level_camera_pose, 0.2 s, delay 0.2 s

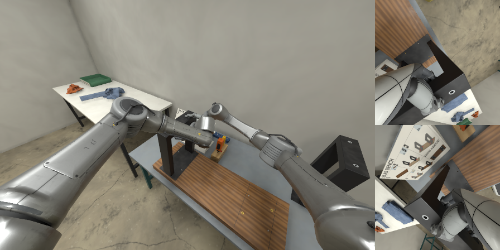R -6 478 681, -93 2 38, 2 100 0, 31, tips 16 32 133, 25 79 136, 6 80 136, -12 81 132. L -87 475 571, -82 0 58, 0 -100 0, 32, tips 16 -35 133, 25 -83 136, 6 -83 136, -11 -84 131. Base. Head -2 37. Camera 1571, 0 61 79, 100 0 0
R498620420407502538502600500031t500500500i500500500m500500500r500500500 L478619393418500558500400500032t500500500i500500500m500500500r500500500 B500500500 E500500

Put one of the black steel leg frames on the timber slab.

R498619420407501538501600500017t502526490i498477494m500486496r500495499 L478619392418500558500400500017t503474489i499521495m500514496r500504500
